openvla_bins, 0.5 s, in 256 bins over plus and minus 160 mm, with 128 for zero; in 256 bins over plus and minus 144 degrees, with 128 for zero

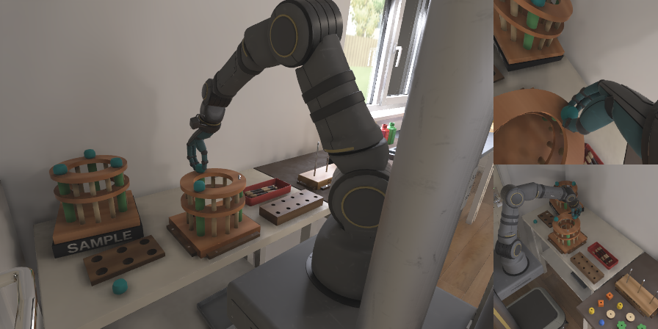R -133 4 774, 13 97 19, -71 -4 70, 20, tips 12 23 105, 20 56 105, 5 55 106. Base. Camera 442, 3 -94 -34

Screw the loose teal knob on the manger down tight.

129 127 128 127 165 142 16 128 128 128 128 128 128 128 128 128 128 128 128
